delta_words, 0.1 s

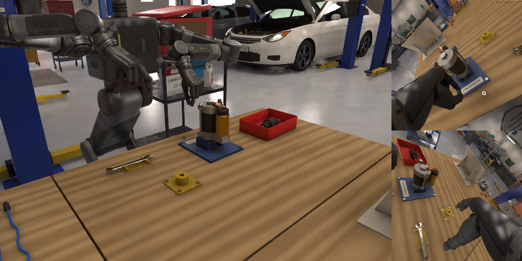R -198 230 872, 0 100 0, 97 0 -23, 92, tips 15 -7 124, 24 100 125, 6 100 125, -10 40 66, -22 39 59. L -27 359 1155, -1 100 -1, -61 0 79, 1, tips 16 -35 124, 16 -57 126, 6 -45 63, -10 -42 56, -22 -42 51. Base. Camera 1312, -1 39 92, 100 2 0

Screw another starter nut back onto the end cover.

R down 1 tipaway 0t500500500i500500500m500500500r500500500l500500500 L up 36 near 4 tipaway 1 ccw 21 close 1t501486496i502515495m500500500r500500500l500500500 B500500500
